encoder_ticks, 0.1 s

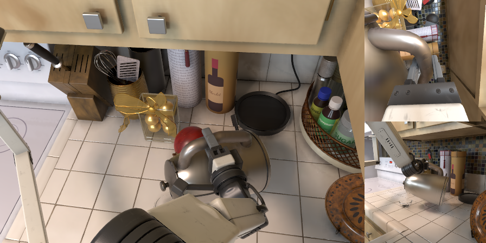R joints -15 11 138 -62 -74 120, 446 257 1189, 28 96 0, 3 -1 100, 27. Camera 195 -68 1740, 33 55 -77, 81 -58 -7
1878,2171,3613,1337,1202,3410,27

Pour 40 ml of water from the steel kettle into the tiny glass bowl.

1878,2169,3612,1338,1201,3397,18
